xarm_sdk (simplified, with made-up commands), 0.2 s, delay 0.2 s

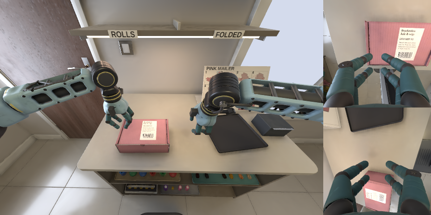R 432 -150 170, 31 0 -95, -95 -1 -31, 36, tips 19 -26 131, 19 26 131, -19 26 131, -19 -26 131. L 446 170 163, 0 -1 -100, 2 -100 1, 18, tips 19 17 131, 19 -17 131, -19 -17 131, -19 17 131. Base. Head 0 41. Camera 138 0 524, 75 0 -66, 0 -100 0
right.set_servo_cartesian([432.2, -150.2, 169.7, -161.9, -0.1, -89.4])
right.set_gripper_position(276)
right.move_thumb(19.1, -26.1, 131.3)
right.move_index(18.6, 26.4, 130.9)
right.move_middle(-18.6, 26.2, 131.3)
right.move_ring(-18.6, -26.1, 131.1)
left.set_servo_cartesian([445.7, 170.3, 162.7, 179.6, -0.2, 1.1])
left.set_gripper_position(137)
left.move_thumb(18.7, 16.9, 130.8)
left.move_index(18.6, -17.3, 130.9)
left.move_middle(-18.6, -17.4, 131.2)
left.move_ring(-18.6, 17.0, 131.2)
base.move(0.0, 0.0, 0.0)
head.move(0.0, 41.3)

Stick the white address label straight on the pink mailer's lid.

right.set_servo_cartesian([432.0, -149.8, 169.7, -161.9, -0.1, -89.4])
right.set_gripper_position(277)
right.move_index(18.6, 26.8, 130.8)
right.move_middle(-18.6, 26.5, 131.5)
right.move_ring(-18.6, -26.4, 131.2)
left.set_servo_cartesian([446.4, 226.9, 174.4, 180.0, 0.0, 1.1])
left.set_gripper_position(136)
left.move_thumb(18.7, 17.3, 131.2)
left.move_index(18.6, -17.4, 131.3)
left.move_middle(-18.6, -17.8, 131.2)
left.move_ring(-18.6, 17.8, 131.5)
head.move(0.2, 41.3)
